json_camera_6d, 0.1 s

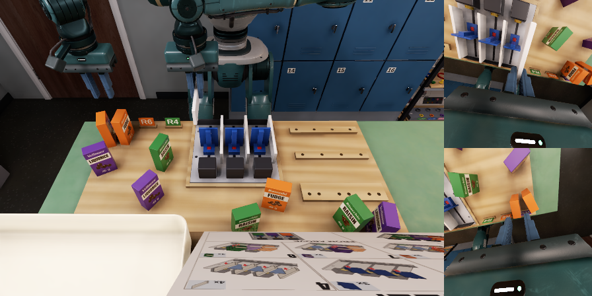R -302 -141 653, 1 64 77, -100 0 1, 26. L -62 -137 633, 2 64 77, -100 1 2, 7. Base. Camera 1447, -1 -65 -76
{"right": {"position": [-0.302, -0.141, 0.653], "rotation": [-0.005, 0.766, -0.642, -1.000, 0.003, 0.012], "gripper": 0.026}, "left": {"position": [-0.062, -0.137, 0.633], "rotation": [-0.010, 0.767, -0.642, -1.000, 0.006, 0.022], "gripper": 0.007}, "base": [0.000, 0.000, 0.000]}

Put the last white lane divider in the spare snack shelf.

{"right": {"position": [-0.301, -0.141, 0.653], "rotation": [-0.005, 0.767, -0.642, -1.000, 0.004, 0.013], "gripper": 0.026}, "left": {"position": [-0.073, -0.103, 0.671], "rotation": [-0.010, 0.764, -0.645, -1.000, 0.002, 0.019], "gripper": 0.000}, "base": [0.000, 0.000, 0.000]}
